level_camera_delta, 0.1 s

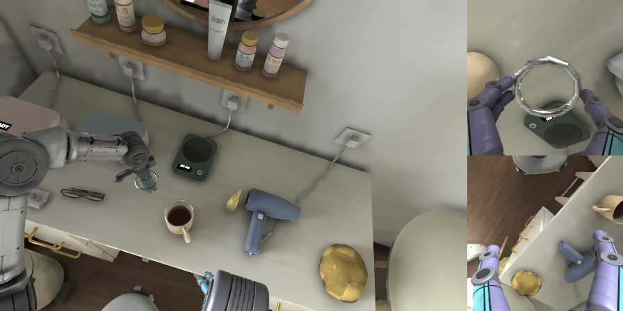R 57 492 -1, 0 100 0, -50 0 86, 83, tips 0 -50 96, 8 49 97, -8 49 97. L -130 689 306, 6 100 2, -54 2 84, 62, tips 0 39 96, 8 -34 96, -8 -34 96. Camera 1553, 15 85 51, 99 -17 0

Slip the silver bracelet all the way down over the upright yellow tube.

R500500500 L520456497504514493485t500491500i500507500m500507500
